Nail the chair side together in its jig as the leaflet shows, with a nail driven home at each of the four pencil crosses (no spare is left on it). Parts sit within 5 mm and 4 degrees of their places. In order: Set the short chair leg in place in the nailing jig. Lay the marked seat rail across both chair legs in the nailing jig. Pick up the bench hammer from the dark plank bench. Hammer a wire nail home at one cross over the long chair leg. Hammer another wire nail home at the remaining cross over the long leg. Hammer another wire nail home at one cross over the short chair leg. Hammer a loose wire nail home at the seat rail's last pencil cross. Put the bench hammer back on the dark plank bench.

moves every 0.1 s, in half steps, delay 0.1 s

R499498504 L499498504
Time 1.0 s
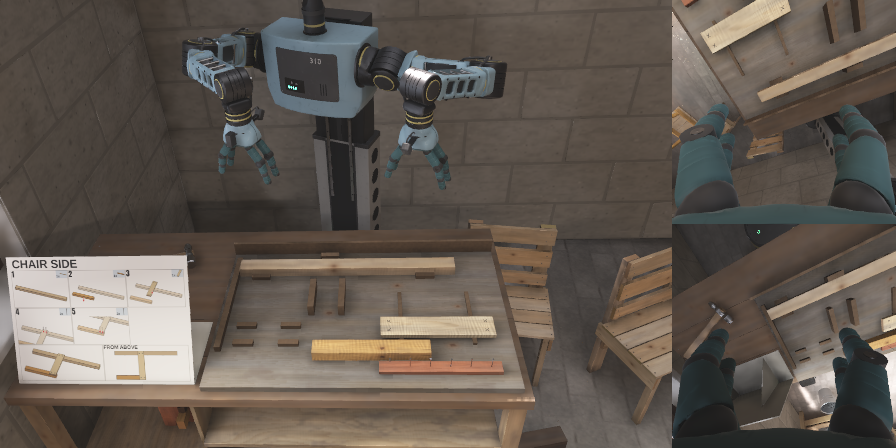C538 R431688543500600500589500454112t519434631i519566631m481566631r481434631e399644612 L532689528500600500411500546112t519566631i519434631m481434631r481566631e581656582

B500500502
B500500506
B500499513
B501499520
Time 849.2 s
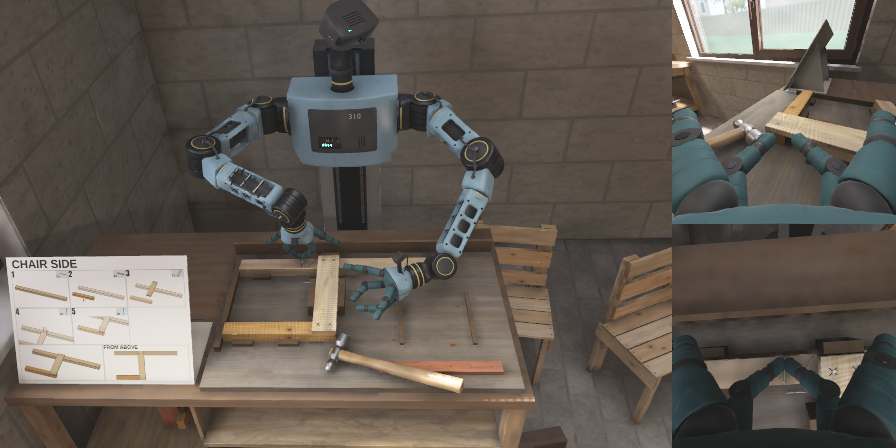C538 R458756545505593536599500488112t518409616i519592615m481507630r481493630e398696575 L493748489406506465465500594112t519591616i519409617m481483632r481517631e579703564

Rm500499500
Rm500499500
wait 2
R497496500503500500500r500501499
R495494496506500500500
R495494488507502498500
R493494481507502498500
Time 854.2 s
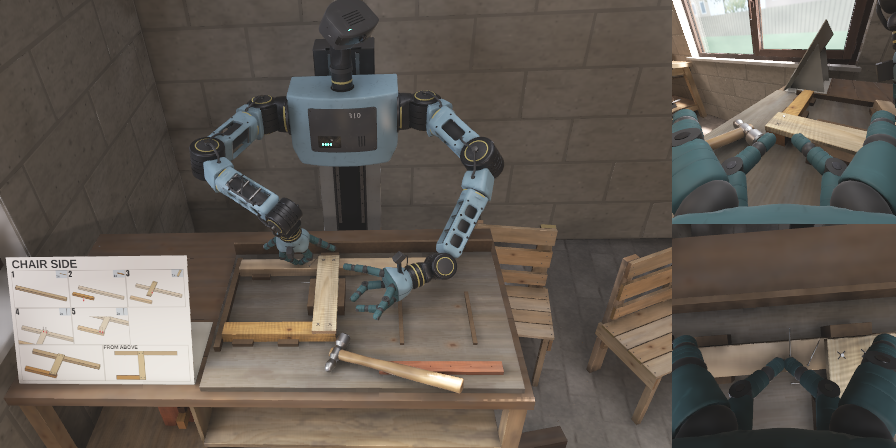C538 R456757541506591540599500487112t518409616i519592615m481507631r481493630e400697574 L493748489406506465465500594112t519591616i519409617m481483632r481517631e579703564

hold
Rm500498499
Rm500497499r500501500
Rm500497498
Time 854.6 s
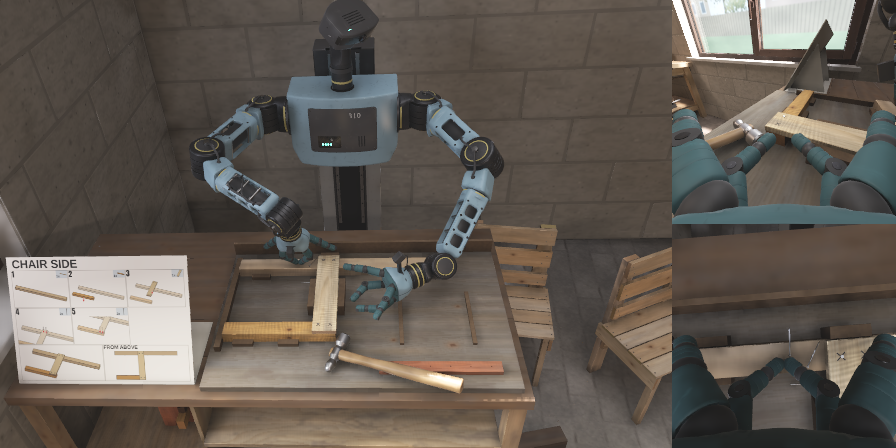C538 R456757541506591540599500487112t518409616i519592615m481507630r481493630e400697574 L493748489406506465465500594112t519591616i519409617m481483632r481517631e579703564

Rm500496498
Rm500498499
R499498502m500499500
Rm500499500
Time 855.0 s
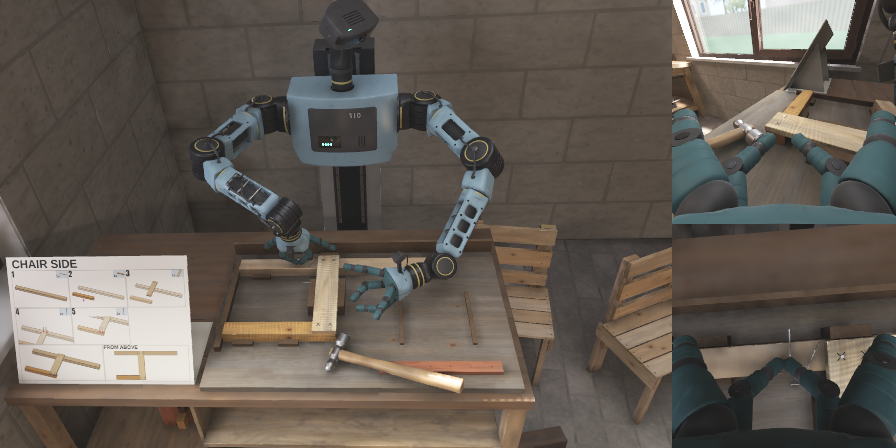C538 R456757541506591540599500487112t518409616i519592615m481506630r481493630e400697574 L493748489406506465465500594112t519591616i519409617m481483632r481517631e579703564

R500494500m500499500
R500492500m500499500
R500488503
R500486506
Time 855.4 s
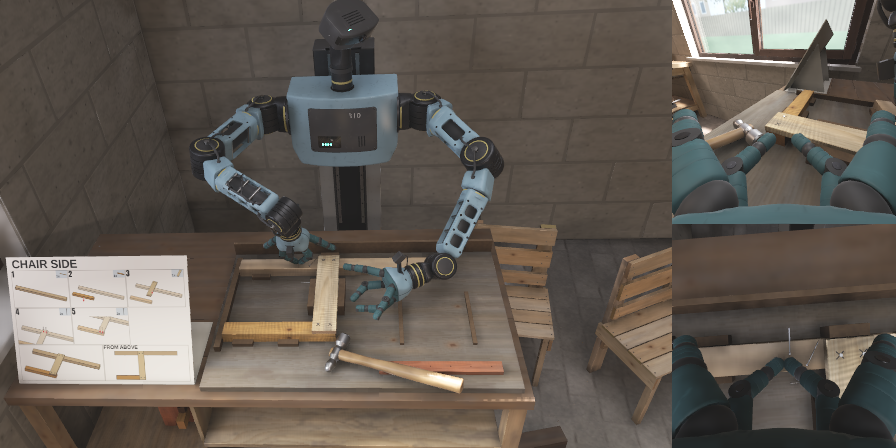C538 R456756541506591540599500487112t518409616i519592615m481507631r481493631e400696574 L493748489406506465465500594112t519591616i519409617m481483632r481517631e579703564

R504490514499500502500
R506494521497500500500
R508498528496500502500
R508500531494500500500
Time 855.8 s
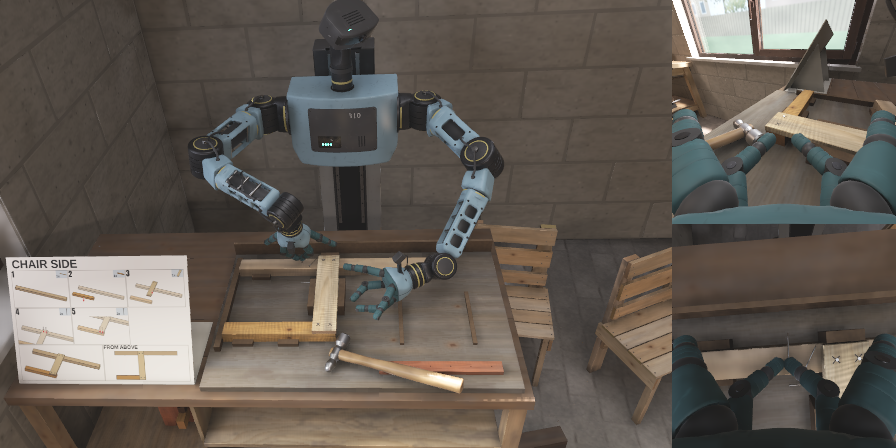C538 R457754543505592539599500487112t518409616i519592615m481507631r481493631e399696575 L493748489406506465465500594112t519591616i519409617m481483632r481517631e579703564

R508500531
R508500531497500500500
R508500525497500500500
R506500521497500500500
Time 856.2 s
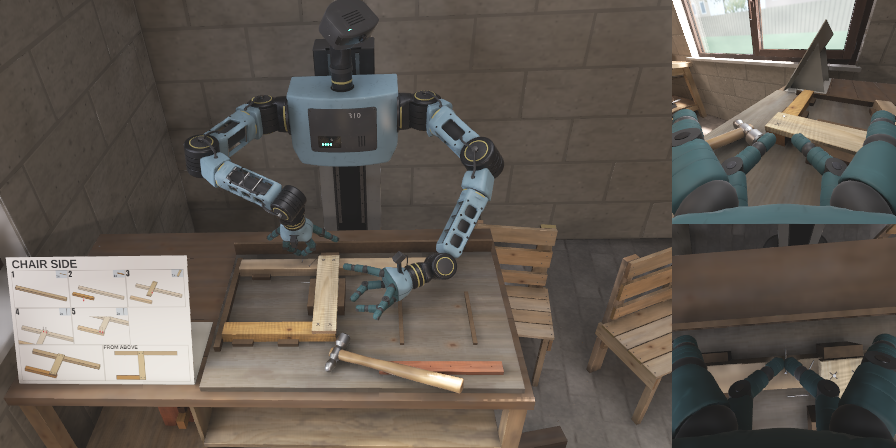C538 R458755548505593537599500487112t518409616i519592615m481507631r481493631e397696576 L493748489406506465465500594112t519591616i519409617m481483632r481517631e579703564

R504500514
hold
hold
hold
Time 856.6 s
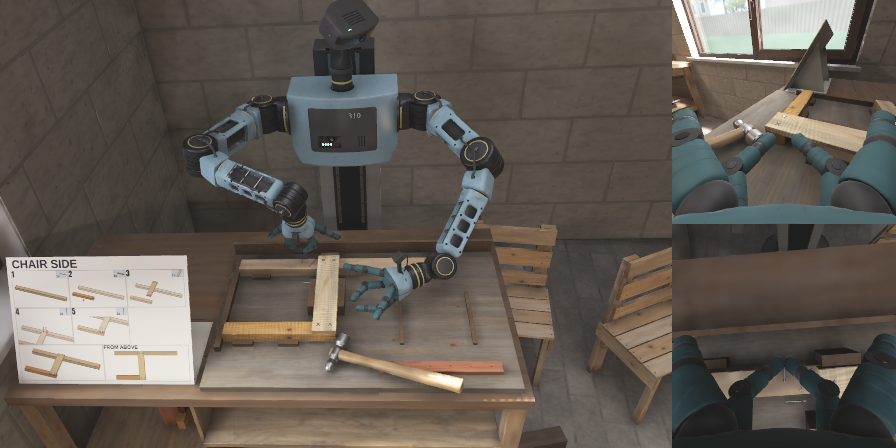C538 R459755550505593536599500487112t518409616i519592615m481507631r481493631e396695577 L493748489406506465465500594112t519591616i519409617m481483632r481517631e579703564

Rm500507500r500493500
hold
hold
hold
hold
